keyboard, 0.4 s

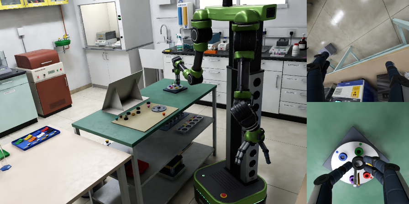R 163 769 2379, 0 100 -1, -2 -1 -100, 24, tips 0 -21 145, 12 20 147, -12 20 146. L 384 721 983, -12 93 -35, 97 19 16, 126, tips 0 75 145, 12 -74 147, -12 -74 147. Base. Camera 848, -4 37 93, 100 9 0

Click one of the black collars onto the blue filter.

R> d4 f16 w22 q2 x15 L> r1 w1
